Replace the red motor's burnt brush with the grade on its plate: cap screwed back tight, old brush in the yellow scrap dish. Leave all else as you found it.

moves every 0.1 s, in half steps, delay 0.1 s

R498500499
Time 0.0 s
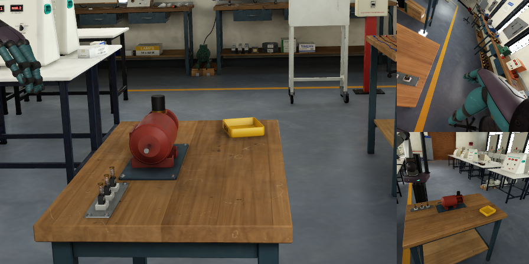C514 R413552558500600500592500460096t515488623i521606624m504606625r487607622l472604602e325459613

B500503500
B498510500
R499498502 B497520500
B495530500
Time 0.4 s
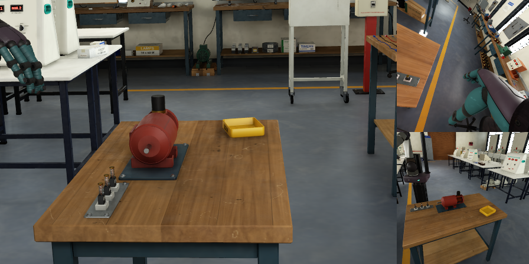C514 R414552559500600500592500460096t515488623i521606624m504606625r487607622l472604602e326459615

B494540500
B492549500
B491556499
B490562499
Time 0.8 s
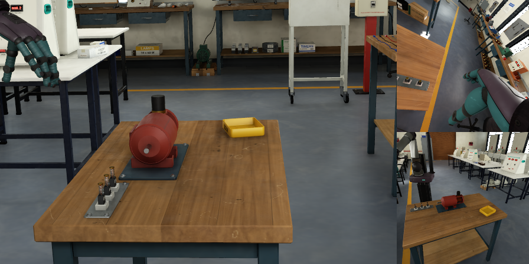C514 R419552577500600500592500460096t515488623i521606624m504606625r487607622l472604602e329459630

B490566499
B490569500
B489570500
B489570500
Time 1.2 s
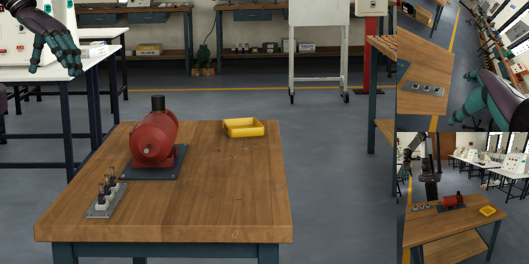C514 R426552604500600500592500460096t515488623i521606624m504606625r487607622l472604602e336459656

B489569499
B490566499
B491561500
B492554500
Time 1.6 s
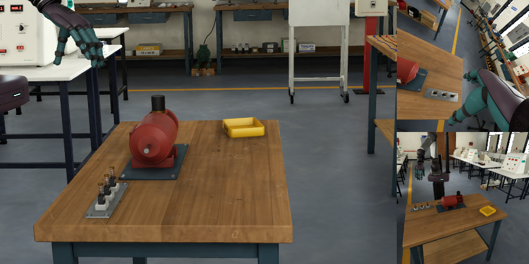C514 R433552632500600500591500460096t515488623i521606624m504606625r487607622l472604602e344459684

B492547500
B493539500
B495530500
B497521500
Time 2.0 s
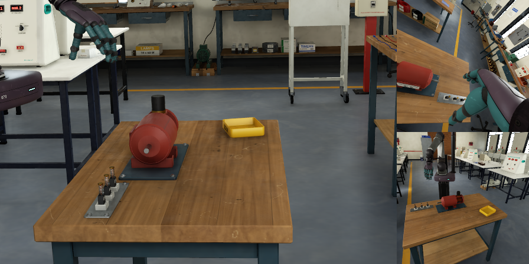C514 R438552650500600500592500460096t515488623i521606624m504606625r487607622l472604602e349459704

B499510500
hold
hold
hold
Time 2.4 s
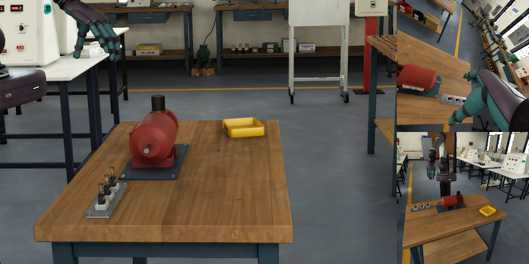C514 R439552654500600500591500460096t515488623i521606624m504606625r487607622l472604602e351459710

hold
hold
hold
hold
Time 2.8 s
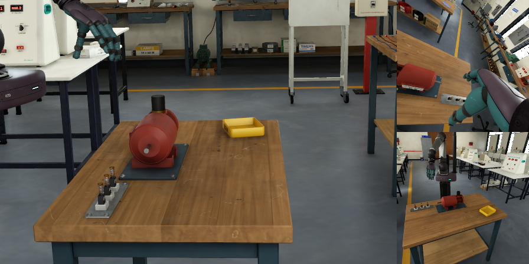C514 R439552654500600500591500460096t515488623i521606624m504606625r487607622l472604602e350459710

hold
R498500499
Re511490502
R498502499e519478503
Re528466504
R497502501e536458504
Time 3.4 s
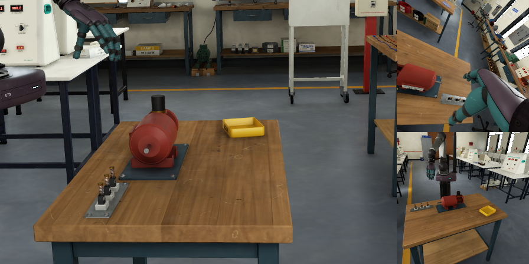C514 R439552654500600500592500460096t515488623i521606624m504606625r487607622l472604602e352458710

Re540454504
Re543452504
R498498499e542456501
Re536460499
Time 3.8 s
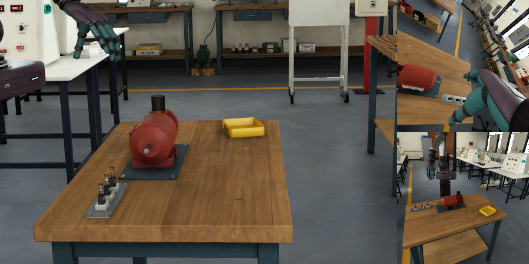C514 R439552654500600500592500460096t515488623i521606624m504606625r487607622l472604602e357452710

Re529468500
hold
hold
hold
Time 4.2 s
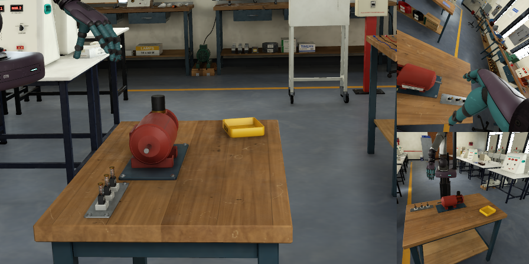C514 R439552654500600500592500460096t515488623i521606624m504606625r487607622l472604602e362446710

hold
hold
R497518498499498497500
R493536496497498493500
R492556495497496491500
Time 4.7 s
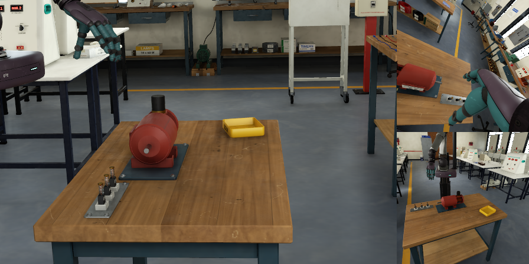C514 R439553654500600500592500460096t515488623i521606624m504606625r487607622l472604602e363446710

R490564493496496488500
R488568492496496488500
R488576492494496487500
R488586490494494484500
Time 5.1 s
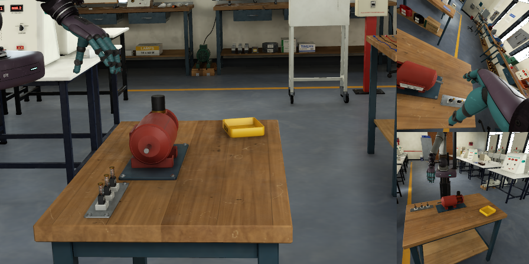C514 R438562653505600498592495462096t515488623i521606624m504606625r487607622l472604602e369447706

R487588487492494483500
R488578485491496485500
R491558485491498487500
hold
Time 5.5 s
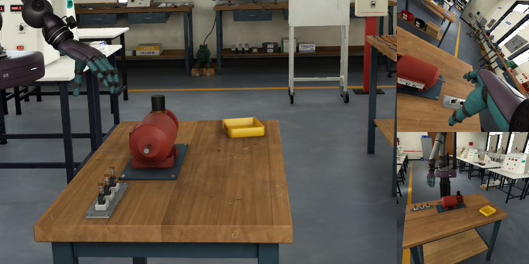C514 R437575652513599496593486465096t515488623i521606624m504606625r487607622l472604602e383452700

hold
hold
hold
hold
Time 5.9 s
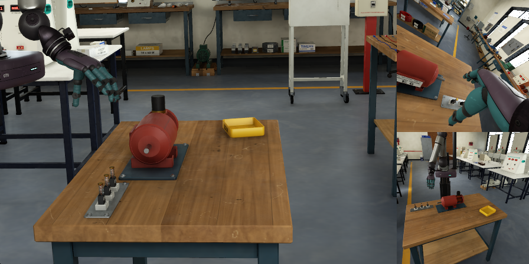C514 R437579651516598494592483466096t515488623i521606624m504606625r487607622l472604602e390455698

hold
hold
hold
R496498500
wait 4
Rr500499500
Ri501500500m501500500r500482501l500495503
Ri502500500r501452490l503467506
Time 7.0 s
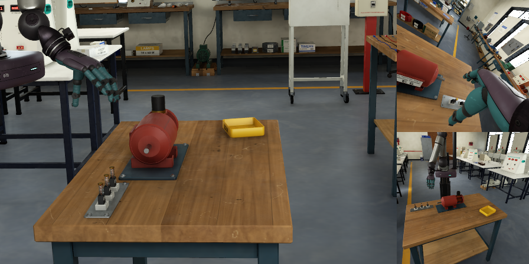C514 R436579651516598494592483466096t515488623i521606624m504606625r487606622l472604602e390455698

Ri502500500m502500500r502438461l507440489
Rr502456449l507443460
Rr501482461l502470455
Rr501498480l500494469
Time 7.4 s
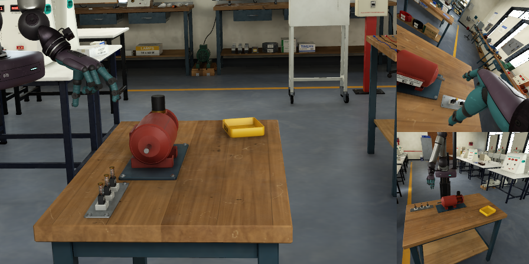C514 R436579651516598494592483466096t515488623i523606624m506606625r489541579l478539580e390455698

Rl501501489
R499498502500502500500t500504501i501494501m500495500r500500495l501500496
R511496512500514500500t500512501i501485501m500488500r500500498
R525492523502528501500i500486501m500488500
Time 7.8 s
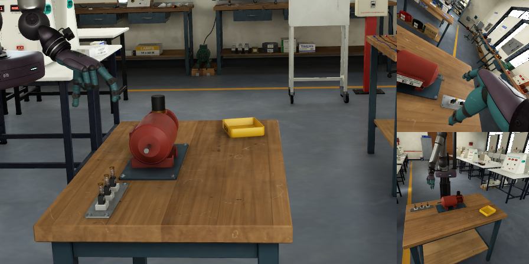C514 R437579651516598494592483465096t515490624i524601625m506603625r490540567l479539560e390455698

R534492532502538501500t500513500i500489500m500488500
R535492534502542501500t500512500i500489500m500488500
R530494534502544504500t500512500i500496500m500488500e518506590
R527496532502542504500t500506500i500496500m500495500e533520619
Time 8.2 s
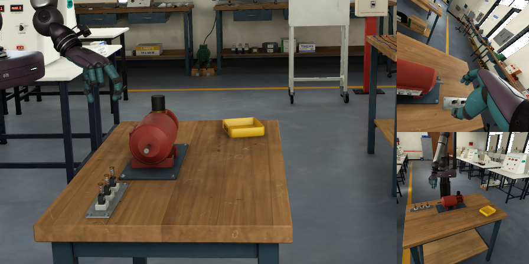C514 R442578655514599492584484449064t515507624i524585626m506587625r490540566l479539560e390454706

R528494530502542504500t500501500i500500499e541536643
R532492532502548501500t500510499i500493499m500496499r500500499l500501499e539554668
R540488538502560501500t500502500i500498500m500498500r500501500e526566677
R543486544500570500500t500512499i499494500m500493499r500500499l500500499e512568665
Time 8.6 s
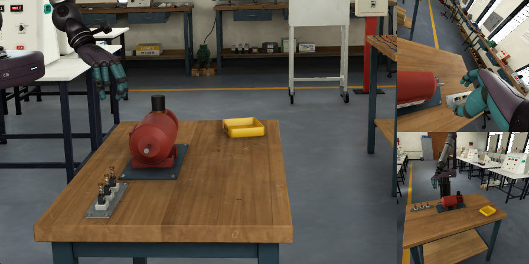C514 R446578659509599491570487430052t515515624i524581625m506582625r490540566l479539559e395458725

R548482550500580500500t500497500i500501500m500500501r500500501l501500500e502560633
R553482558502598501500m500501500e504546586
R555484566504614500500e520532532
R555488576506628502500e542520479
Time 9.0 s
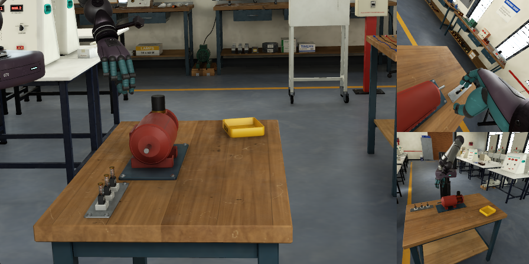C514 R454576667504599489533488406051t515514624i524580625m506581625r490540566l479539559e397468746

R554488582507634500500e563514431
R549490586507638500500e581514390
R545490589508640498500e591520356
R538492592509640497500e589528333
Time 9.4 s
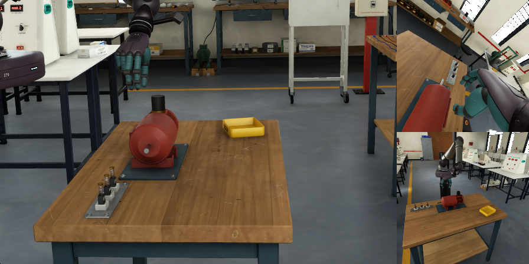C514 R462575680498600492465492407053t515513624i524581625m506581625r490540566l479539559e405471741

R535492594509638494500e582540317
R530498598509636494500e572554311
R526504603507632493500e559566312
R520520591506620494500e548576331
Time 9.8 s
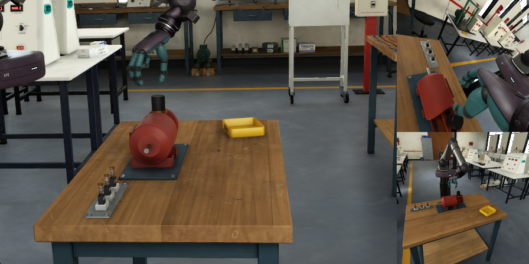C514 R468575695497600497412496453053t515513624i524581625m506581625r490540566l479539559e418476716

R512540577504604493500e535576358
R506554549503574495500e526570393
R503558528503544495500e521562423
R500554512e516552446
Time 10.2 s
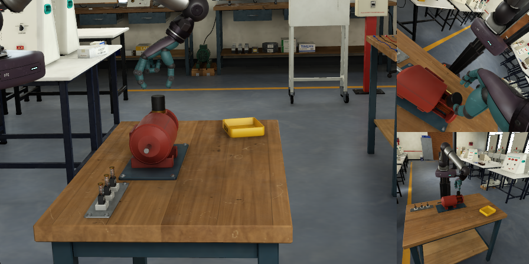C514 R471582707499600498400499503053t515513624i524581625m506581625r490540566l479539559e424487694

R498546503e512542463
R497540501e512536474
R498536499e510532480
R498526499
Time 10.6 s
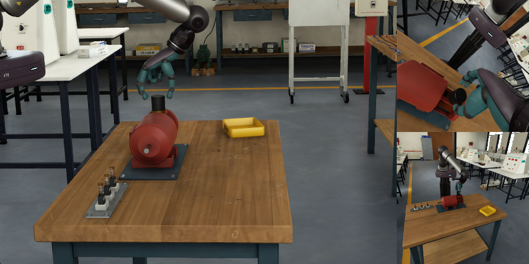C514 R471589708500600499400500509053t515513624i524581625m506581625r490540566l479539559e426494687

hold
hold
hold
hold
hold
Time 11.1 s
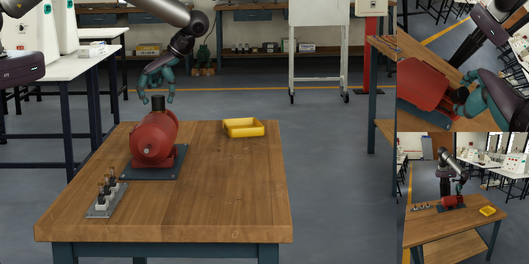C514 R471592708500600500400500509053t515513624i524581625m506581625r490540566l479539559e427496685

hold
R497500501t500510500i500490500m500491500
R496498502t500512500i500488500m500488500e502510489
Rt500512500i500488500m500488500
Rt500499500i500501500m501500500
Rt501510498i499498500m500498499r500500498l500500499
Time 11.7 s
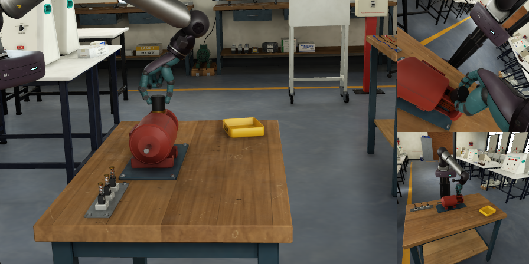C514 R471592708500600500400500509033t515522624i524570625m506570625r490540566l479539559e427497684

Rt502528491i498489497m500490495r500500497l500500498
Rt504542482i498480494m499481492r500500497l500500497
Rr500500497
Rt504542481i498479493m499480492r500500497l501500498
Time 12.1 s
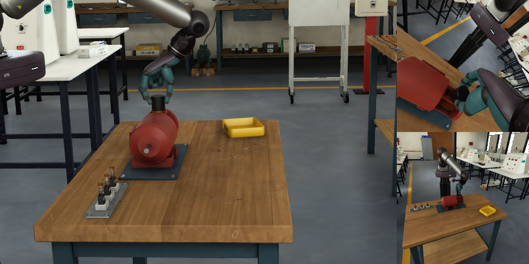C514 R471592708500600500400500509030t516525623i523569625m506569624r490540564l479539557e427497684

R493498500502494501500r500500497l501501498
R493498500502456501500i497479493r500500497l501501498e507506512
R494498501500412500500r500500497l500500498
R494498501500374500500t502542481m500482493l500500498
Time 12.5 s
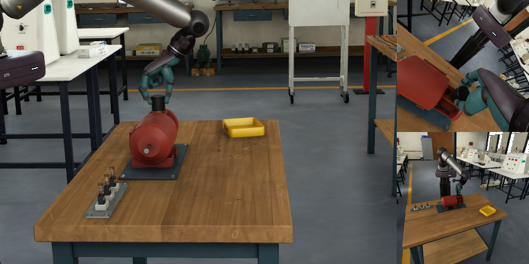C514 R471592708500600500400500500029t518524624i523568625m505568624r490540560l479540554e427497684

R496498500497356501500t499540483i499480494m500484494r500501497l500500498e496464550
R497498498499348502500
R497498498499346502500t495538484i499481494m500486494l500501499
R496498500499346502500t496536486i498483495m500486495r499501499l500501499
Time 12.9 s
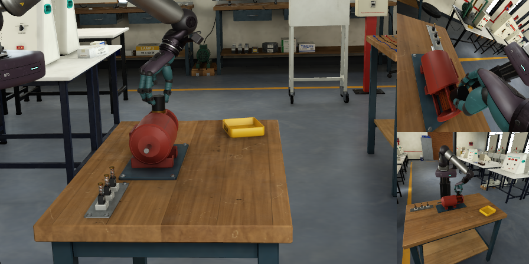C514 R471592709501600500419501441029t520524624i524568625m505567624r490541557l479540552e427493690

R496498500497346501500t497533487i498484495m500487495e458432506
R494498498497346501500t498532488i498485495r500501499l500501499
R493498500497346501500t499531489i498486496m500487495r500502499
R493498500499346502500t500530490
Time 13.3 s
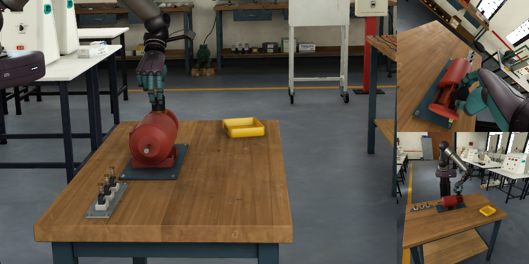C514 R472592708501600500496500400030t515524624i524568625m506569625r490542556l478542551e421483691

R493498500499346502500i498487496
R494498498500346500500m500487495
R493498500500346500500t502535487i498485495m500485494
R492498497500346500500t503538485i498483495m500483494
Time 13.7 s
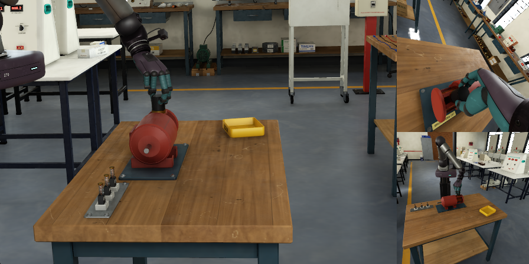C514 R472592709500600500569500428030t514524624i524568625m506569625r490543556l478542551e412474685

R492498497498346499500t504540483i498482494m500483493
R492498497498346499500m499482493
R492498497499346497500
R494498498501346498500t505539484i497484495m499483493
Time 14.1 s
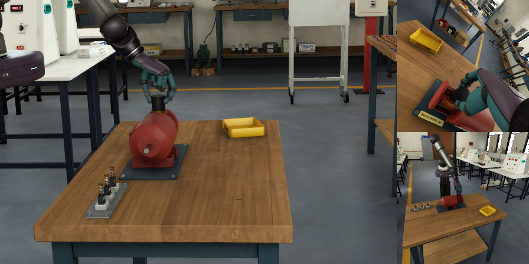C514 R471592709500600500600500500029t513524624i524567625m506569625r490543556l478542551e402470676

R495498497501346498500e503518473
R495498497500346500500t505537485i498485495m500484494
R495498497500346500500t505536486m499485494
R495498497500346500500t504535487i498486496
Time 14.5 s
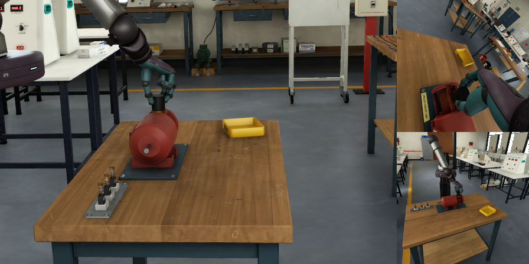C514 R471592709500600500569500572029t514524624i524567625m506568625r490543556l478542551e400471671

R495498497500346500500
R495498497500346500500t503534487m500486495
R497498498500346500500
R497498498499346502500
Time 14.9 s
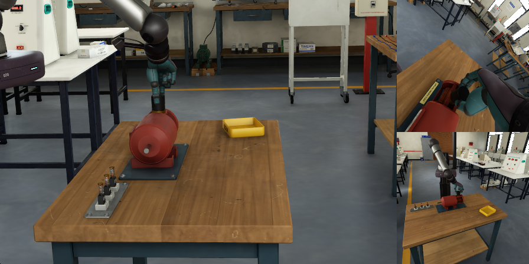C514 R471592709501600500496500600030t515524624i523568625m506568625r490543556l478542551e409480670

R497498498499346502500e580572557
R497498501499346502500t504535487i498485495m500485494
R497498501499346502500
R497498501499346502500
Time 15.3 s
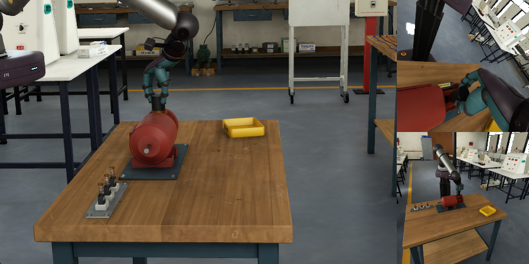C514 R471592708501600500425501566030t515524624i523568625m506568625r490543556l478542551e420491676

R497498501498354503500
R496498502498392503500
Rt503536486
hold
